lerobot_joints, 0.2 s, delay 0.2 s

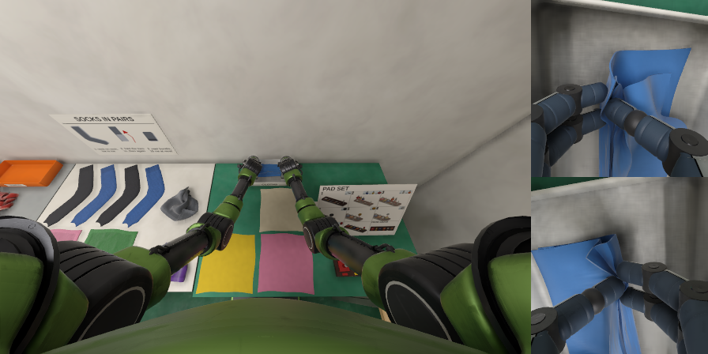R joints -13 21 60 -20 -34 -153, 679 -111 842, 17 0 -99, -98 4 -17, 0, tips 0 -5 142, 12 6 145, -12 7 144. L joints -18 23 57 -27 -34 -144, 680 65 844, 18 0 -98, 98 3 18, 0, tips 0 -3 142, 12 -17 145, -12 -17 145. Torso joints 738. Base. Head 0 58. Camera 104 0 1729, 53 0 -85, 0 -100 0
{"right_j1.pos": -12.9, "right_j2.pos": 20.9, "right_j3.pos": 59.9, "right_j4.pos": -20.3, "right_j5.pos": -33.5, "right_j6.pos": -152.6, "right_grip.pos": 0, "right_thumb_x.pos": 0.0, "right_thumb_y.pos": -4.9, "right_thumb_z.pos": 141.9, "right_index_x.pos": 11.5, "right_index_y.pos": 6.5, "right_index_z.pos": 144.6, "right_middle_x.pos": -11.5, "right_middle_y.pos": 6.9, "right_middle_z.pos": 144.3, "left_j1.pos": -17.8, "left_j2.pos": 23.3, "left_j3.pos": 56.5, "left_j4.pos": -26.7, "left_j5.pos": -34.1, "left_j6.pos": -144.4, "left_grip.pos": 0, "left_thumb_x.pos": 0.0, "left_thumb_y.pos": -2.5, "left_thumb_z.pos": 141.7, "left_index_x.pos": 11.5, "left_index_y.pos": -17.2, "left_index_z.pos": 145.3, "left_middle_x.pos": -11.5, "left_middle_y.pos": -16.5, "left_middle_z.pos": 145.0, "t1.pos": 738.1, "forward.pos": 0.0, "left.pos": 0.0, "turn_left.pos": 0.0, "pan.pos": 0.0, "tilt.pos": 58.0}

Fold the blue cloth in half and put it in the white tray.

{"right_j1.pos": -13.0, "right_j2.pos": 21.0, "right_j3.pos": 57.8, "right_j4.pos": -20.4, "right_j5.pos": -32.9, "right_j6.pos": -152.1, "right_grip.pos": 0, "right_thumb_x.pos": 0.0, "right_thumb_y.pos": 6.9, "right_thumb_z.pos": 135.1, "right_index_x.pos": 11.5, "right_index_y.pos": -5.2, "right_index_z.pos": 139.1, "right_middle_x.pos": -11.5, "right_middle_y.pos": -4.2, "right_middle_z.pos": 139.1, "left_j1.pos": -17.9, "left_j2.pos": 23.7, "left_j3.pos": 53.9, "left_j4.pos": -26.4, "left_j5.pos": -33.7, "left_j6.pos": -144.1, "left_grip.pos": 0, "left_thumb_x.pos": 0.0, "left_thumb_y.pos": -15.0, "left_thumb_z.pos": 134.0, "left_index_x.pos": 11.5, "left_index_y.pos": -5.2, "left_index_z.pos": 141.1, "left_middle_x.pos": -11.5, "left_middle_y.pos": -5.2, "left_middle_z.pos": 141.1, "t1.pos": 738.1, "forward.pos": 0.1, "left.pos": 0.0, "turn_left.pos": 0.0, "pan.pos": 0.1, "tilt.pos": 58.0}
